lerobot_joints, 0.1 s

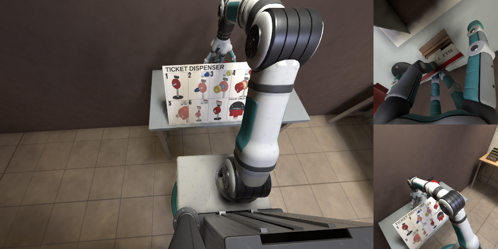R joints 2 28 84 0 67 -7, 651 -19 156, 0 0 -100, 100 10 0, 1, tips 0 -8 147, 94 -31 144, 5 6 150, -6 7 147, -89 -29 145. Torso joints 565. Base. Camera 7 183 692, 47 -3 -88, -6 -100 0
{"j1.pos": 1.9, "j2.pos": 28.0, "j3.pos": 84.3, "j4.pos": -0.1, "j5.pos": 67.4, "j6.pos": -7.5, "grip.pos": 1, "thumb_x.pos": 0.0, "thumb_y.pos": -8.5, "thumb_z.pos": 146.6, "index_x.pos": 93.5, "index_y.pos": -30.7, "index_z.pos": 143.5, "middle_x.pos": 5.2, "middle_y.pos": 6.0, "middle_z.pos": 149.9, "ring_x.pos": -6.5, "ring_y.pos": 6.8, "ring_z.pos": 147.2, "little_x.pos": -89.3, "little_y.pos": -28.9, "little_z.pos": 145.1, "t1.pos": 565.3, "forward.pos": 0.0, "left.pos": 0.0, "turn_left.pos": 0.0}

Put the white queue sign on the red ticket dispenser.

{"j1.pos": 2.0, "j2.pos": 28.1, "j3.pos": 84.5, "j4.pos": 0.0, "j5.pos": 67.2, "j6.pos": -7.5, "grip.pos": 0, "thumb_x.pos": 0.0, "thumb_y.pos": 3.2, "thumb_z.pos": 138.8, "index_x.pos": 93.3, "index_y.pos": -30.8, "index_z.pos": 143.6, "middle_x.pos": -5.2, "middle_y.pos": -7.1, "middle_z.pos": 140.8, "ring_x.pos": 1.4, "ring_y.pos": -2.2, "ring_z.pos": 140.1, "little_x.pos": -89.0, "little_y.pos": -28.7, "little_z.pos": 145.3, "t1.pos": 576.8, "forward.pos": 0.0, "left.pos": 0.0, "turn_left.pos": 0.0}
